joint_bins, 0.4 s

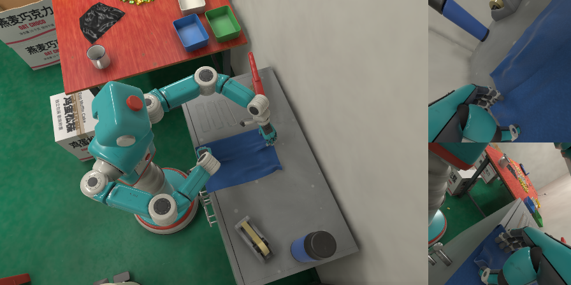R joints 97 -1 -97 83 119 -62 -61, 262 122 822, 3 -2 -100, -71 71 -4, 36, tips 10 8 82, 14 54 83, 2 54 82, -8 54 80, -19 55 72. L joints 96 64 -93 71 105 -54 -31, 436 298 834, -2 7 -100, -85 53 6, 36, tips 10 -8 82, 14 -54 83, 3 -54 82, -8 -54 80, -18 -55 72. Torso joints 250. Camera 523 -181 1908, -22 33 -92, 89 46 -5

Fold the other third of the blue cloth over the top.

125 137 136 125 112 108 127 146 128 128 128 128 128 128 128 128 128 128 128 128 128 128 128 116 141 139 130 154 135 102 146 128 128 128 128 128 128 128 128 128 128 128 128 128 128 128 129
